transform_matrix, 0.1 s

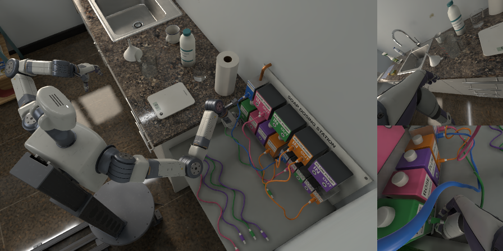R 660 -510 51, 74 -16 -65, -56 -68 -47, 2, tips 13 34 124, 16 58 126, 7 45 63, -10 43 56, -22 42 51. L 400 199 272, 0 0 -100, -100 0 0, 96, tips 15 12 123, 21 -106 124, 4 -106 125, -13 -107 122, -28 -104 102. Base. Camera -152 -688 1375, 42 26 -87, 47 -88 -4
right matrix: 0.367 -0.559 0.743 0.660 -0.715 -0.681 -0.160 -0.510 0.596 -0.472 -0.650 0.051; gripper: 0.002; thumb: 0.013 0.034 0.124; index: 0.016 0.058 0.126; middle: 0.007 0.045 0.063; ring: -0.010 0.043 0.056; little: -0.022 0.042 0.051
left matrix: 0.001 -1.000 0.001 0.400 -1.000 -0.001 0.000 0.199 0.000 -0.001 -1.000 0.272; gripper: 0.096; thumb: 0.015 0.012 0.123; index: 0.021 -0.106 0.124; middle: 0.004 -0.106 0.125; ring: -0.013 -0.107 0.122; little: -0.028 -0.104 0.102
base: 0.000 0.000 0.000

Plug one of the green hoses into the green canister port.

right matrix: 0.368 -0.553 0.748 0.654 -0.712 -0.684 -0.155 -0.509 0.597 -0.475 -0.646 0.049; gripper: 0.000; thumb: 0.017 0.058 0.115; index: 0.021 0.031 0.114; little: -0.021 0.041 0.051
left matrix: 0.001 -1.000 -0.001 0.402 -1.000 -0.001 0.000 0.198 0.000 0.001 -1.000 0.272
